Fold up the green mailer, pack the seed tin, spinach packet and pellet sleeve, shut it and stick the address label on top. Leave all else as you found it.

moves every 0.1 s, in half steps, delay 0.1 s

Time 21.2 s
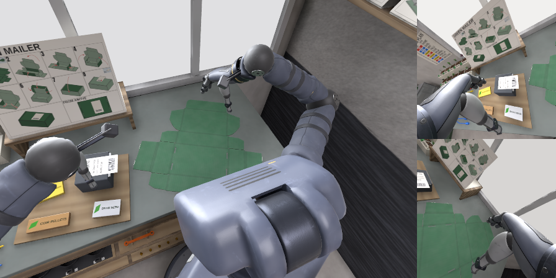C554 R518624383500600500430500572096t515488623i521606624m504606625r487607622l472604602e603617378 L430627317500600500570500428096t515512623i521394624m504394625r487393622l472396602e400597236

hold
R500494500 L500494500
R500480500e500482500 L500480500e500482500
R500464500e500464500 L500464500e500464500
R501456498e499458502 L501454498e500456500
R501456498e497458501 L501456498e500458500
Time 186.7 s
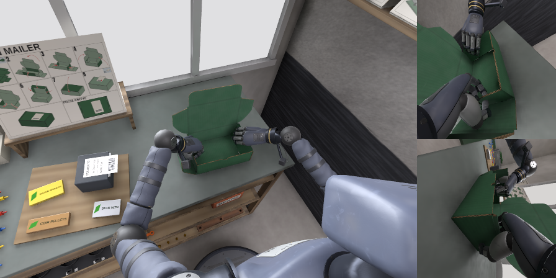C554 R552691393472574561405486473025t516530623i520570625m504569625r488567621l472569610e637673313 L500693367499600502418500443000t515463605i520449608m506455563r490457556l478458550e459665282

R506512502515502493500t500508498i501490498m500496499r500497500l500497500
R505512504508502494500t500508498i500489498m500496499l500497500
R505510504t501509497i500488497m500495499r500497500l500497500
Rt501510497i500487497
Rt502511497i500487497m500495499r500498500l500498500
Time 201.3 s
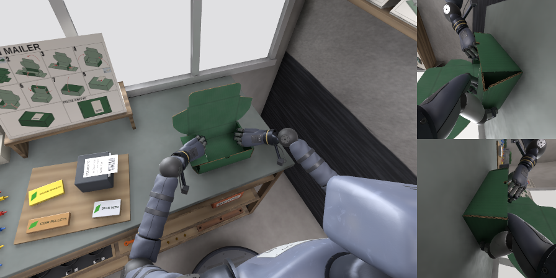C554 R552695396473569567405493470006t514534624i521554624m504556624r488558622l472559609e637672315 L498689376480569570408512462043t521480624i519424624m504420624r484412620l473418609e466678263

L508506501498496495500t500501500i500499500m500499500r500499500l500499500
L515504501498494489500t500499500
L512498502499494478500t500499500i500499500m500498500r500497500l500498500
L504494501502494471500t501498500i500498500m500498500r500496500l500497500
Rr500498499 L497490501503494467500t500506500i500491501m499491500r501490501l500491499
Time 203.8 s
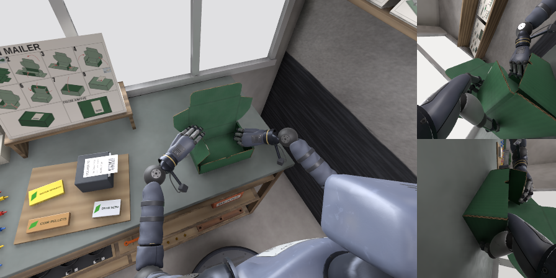C554 R552695396472569567405492469006t514535624i521554624m504557625r487558621l472558609e638672315 L501676377537554575451580467086t512507624i521408626m504404625r487406622l472407608e475682258

L503502499510506484500t506452498i499516500m500514499r501502500
Rr500499500 L504506499505508491500t507451497
L508508501501510496500t508451497i500515501m500514499r502503500l500501500
L510510501499512502500r502504500
L513514500499512508500t510452497m499513499
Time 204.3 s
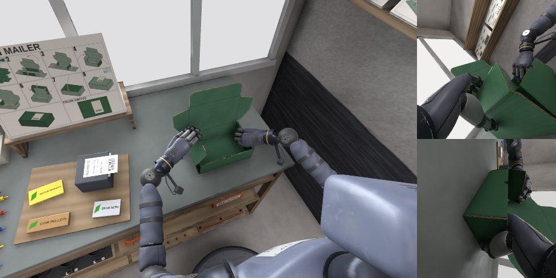C554 R552695396473569567405492469006t514534624i521554624m504556624r487558621l472558609e638672315 L500677376543552574452583470081t510505624i520412626m504407626r486407621l472408608e476682259

L515516501498510512500t510452496i500514500
L516516502495508515500
L518518502494506517500
Rr500498499 L518514502499506510500
Lt510458496i500512500m500512498r502503501
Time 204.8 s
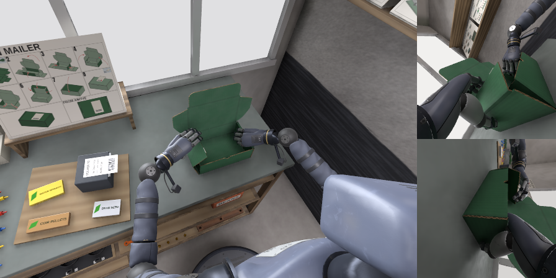C554 R552695396473569567405493469006t514534624i521554624m504556624r487558621l472558609e638672315 L500681376535563569439571466073t510499624i520414626m503409626r486408621l472408608e469680260

hold
hold
L511500500500504500500t506479500i500506500m500506499r501501500
L506492500499502502500t499500500i500499500m500499500r500499500
L506480502503502491500t499502500i500498500m500498500r500498500l500498500
L503474503508500477500t499502500i500496500m500496500r500496500l501499500
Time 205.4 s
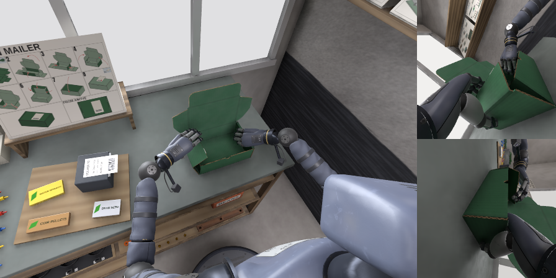C554 R552695396473569567405493469006t514534624i521554624m504556624r487557621l472558609e638672315 L500680376533566568437569465074t511500624i520415626m504409626r486409622l472408608e467679260

R498516499 L501476503510500472500t500501500i500497500m500497500r500495500l500498499
L499478502512500472500t500497501i500499500m500499500r500498500
L499482502512502472500i500501500r501499500
Rr501499500 L499490502509506474500t505490502i500499499r502504500l499500500
L499498502510508478500t506473503i500506500m500504499
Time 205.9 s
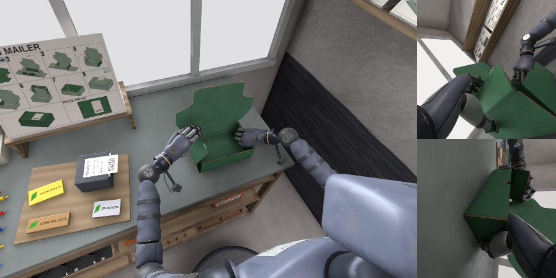C554 R553695396472569567405492468006t514535624i521555624m504557624r487557621l472558609e638672315 L501673376549548573457586473087t509509623i521410626m504404626r486406622l473409608e476682261

L499504502509506482500t507456500i500515500m500509499r501503500
L500508500t506449498i500520500m500513499l500498499
L504510501r501503500
L506514502500504500500t508462492i499519498m500513499r501507500l500502500
L509514503499506502500t509465491i500519497m500514498l499504500
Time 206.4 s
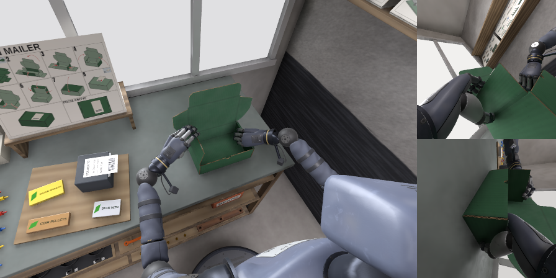C554 R552695396473569567405493469006t514534624i521554624m504556624r488557622l472558609e638672315 L499673375555539574465591478056t508485625i521417626m504410626r486409621l473412609e479683262

R498516499 L513518505496506505500t509464488i500525495m500521497l499509500
L513522505495504507500t507475495i500517498m500514499r501504501l500508500
L512526502494504511500t502491500i499504501m500503500r501501500l500499500
L514532503493504513500t502501501i500498501m500495500r500504500l501496500
L513528505493504513500
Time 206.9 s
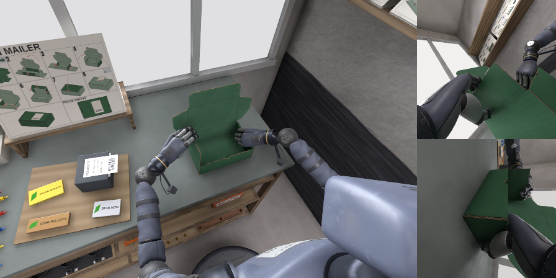C554 R552695396473569567405493469006t514534624i521554624m504556624r488558622l472558609e638672315 L499674375553545572458587476039t506474623i521420625m504420625r487410621l472422611e476682261

L513530507494504511500i500502500m500498500
L509528505495504507500t503508502m500503500
Lt504510502i500506500m500506500
Lt505512503m500507500r501505500
Lt505513503i500508500r501506500l503499499
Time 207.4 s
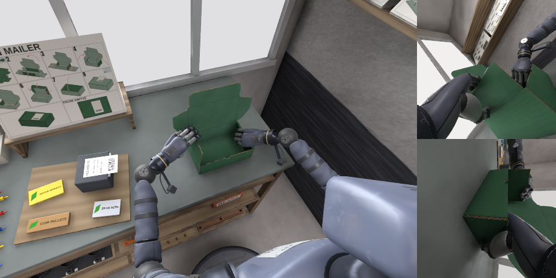C554 R552695396473569567405493470006t514534624i521554624m504556624r488558622l472558609e638672315 L499675375550550570452584474041t505473622i520415625m504418625r486408621l471419611e474681261

Lt506518503i501506501m500500501r501504500l504498500
L509518505500502500500t507520503i501506501m500499500l505498500
L507510505501502498500t508521503i501507501r500505500l505495499
L506508506500502494500t508526502i500503501m500496500r500500501l504492498
L506510506501502492500t509522501i500504500m500501500r500503500l503495499
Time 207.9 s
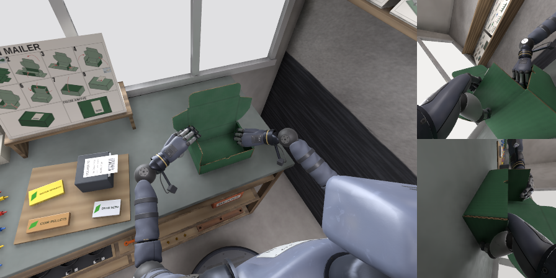C554 R552695396473569567405493470006t514534624i521554624m504556624r488558622l472558609e638672315 L499673375551549571453585475043t505477624i521420626m504420626r487412621l475417611e474682262

L508512507500500494500t511531498i500494500m500494500r500494500l501491497
Rr500498499 L510512508500498494500t513525499i500502499m500504500r500504500l498503500
L509512505498500495500t515533497i500492500m500495500r500495500l497496499
L507514505498502495500t518535495i500490499m500493500r500492500l497493498
Rr500499500 L509514505t521539493i500487499m500487499r501489500
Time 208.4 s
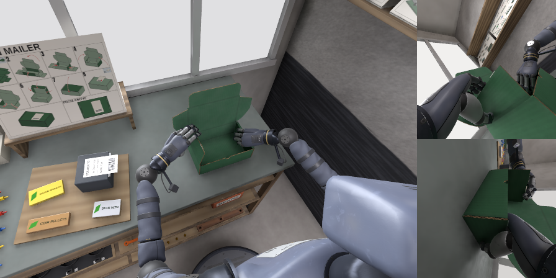C554 R552695396473569567405493470006t514534624i521554624m504556624r488557621l472558609e638672315 L500671376553544573458588477057t506488625i521417626m504416626r487409621l474414610e477682262

L511518506494502498500t522537491i500493499m500492499r501495500l499492497
L509520503495502496500t522539489i500494500m500493500r501497500l499494498
Rr500498499 L508522503t523538488i500494500m500495500r500497500l499495498
L508524503t523536488i500494500m500495500r500498500l499495498
L508524503t523536488i500495500m500495500r500498500l500496498
